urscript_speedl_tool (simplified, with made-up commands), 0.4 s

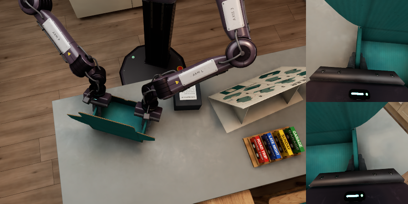R -255 1042 298, -15 84 -52, -96 0 27, 9. L -33 1042 235, -15 84 -52, -96 0 27, 9. Base. Camera 1075, 0 95 32, 100 0 0

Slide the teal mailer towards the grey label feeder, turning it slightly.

right: speedl(in_tool([0.000, -0.002, 0.000, 0.00, 0.00, 0.00]), a=5)
right: rq_move(240)
left: speedl(in_tool([0.000, -0.002, 0.001, 0.00, 0.00, 0.00]), a=5)
left: rq_move(240)
set_base([-0.052, 0.170, -0.237])
